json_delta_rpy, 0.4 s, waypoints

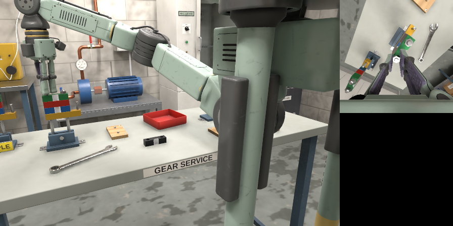R 733 353 203, 0 0 -100, -88 -48 0, 16. Base. Camera -121 381 336, 84 -46 -29, -49 -87 -2

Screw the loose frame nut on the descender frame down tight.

{"arm": {"position": {"x": -3.8, "y": 0.4, "z": -0.1}, "rotation": {"roll": 0.0, "pitch": -0.1, "yaw": -54.6}, "grip": 0.00}}
